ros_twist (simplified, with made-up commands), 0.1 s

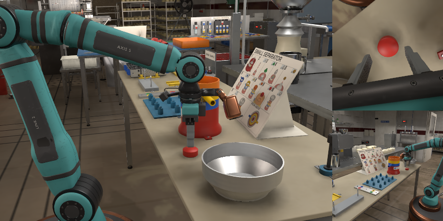R 364 -228 50, 0 0 -100, 65 76 0, 68. Camera -234 -986 445, 53 79 -30, 83 -56 -3

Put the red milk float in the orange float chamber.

twist: {linear: {x: 0.002, y: 0.008, z: -0.080}, angular: {x: 0.00, y: 0.00, z: 0.00}}
gripper: {position: 0.068}
